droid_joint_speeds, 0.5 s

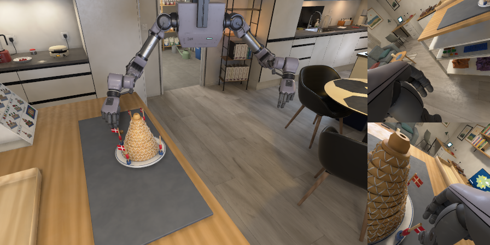R joints 9 36 93 26 -62 14, 541 -501 997, 6 -2 -100, 98 -19 7, 21, tips 15 29 124, 22 65 125, 5 65 125, -11 40 66, -27 38 59. L joints -1 47 115 53 -69 -7, 470 399 1035, 0 0 -100, -91 42 0, 42, tips 15 -19 124, 23 -76 125, 5 -75 125, -11 -40 66, -27 -38 59. Torso joints 663. Base. Camera 1496 -276 1583, -84 11 -53, 12 99 1

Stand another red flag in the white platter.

[-0.82, 0.30, 0.77, -0.48, -0.17, 1.48, 0.77, 0.000, 0.000, 0.000, 0.000, 0.000, 0.000, 0.000, 0.000, 0.000, 0.000, 0.000, 0.000, 0.000, 0.000, 0.000, 0.00, 0.00, 0.00, 0.00, 0.00, 0.00, 0.56, 0.000, 0.000, 0.000, 0.000, 0.000, 0.000, 0.000, 0.000, 0.000, 0.000, 0.000, 0.000, 0.000, 0.000, 0.000, 0.000, 0.000, 0.000, 0.000]
